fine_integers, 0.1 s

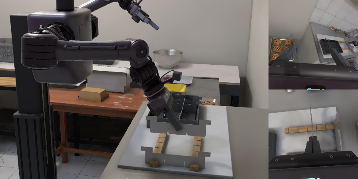R 521 -322 101, 55 -2 -83, -4 -100 0, 1. L 339 481 324, 73 -47 -50, -31 -87 38, 110. Base. Camera 561 -1433 554, -15 95 -29, 99 16 0
52050,-32177,10134,29972,-593,9019,82,33871,48057,32398,23584,-1479,11938,11000,0,0,0

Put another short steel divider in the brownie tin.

51778,-28005,11581,30053,-602,8862,0,33913,48105,32371,23589,-1478,11931,11000,0,0,1
